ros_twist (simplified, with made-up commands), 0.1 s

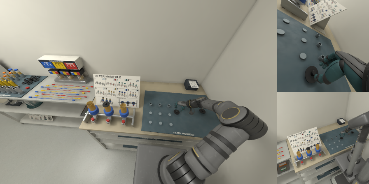R 498 -128 866, 0 0 -100, 67 74 0, 28, tips 13 19 104, 18 59 106, 3 60 105. Base. Camera 19 167 1551, 68 8 -73, 11 -99 0

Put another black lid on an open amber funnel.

twist: {linear: {x: -0.001, y: 0.000, z: -0.041}, angular: {x: 0.00, y: 0.00, z: 0.00}}
gripper: {position: 0.028}
thumb: {thumb_x: 0.000, thumb_y: 0.000, thumb_z: 0.000}
index: {index_x: 0.000, index_y: 0.000, index_z: 0.000}
middle: {middle_x: 0.000, middle_y: 0.000, middle_z: 0.000}
cmd_vel: {linear: {x: 0.000, y: 0.000}, angular: {z: 0.00}}
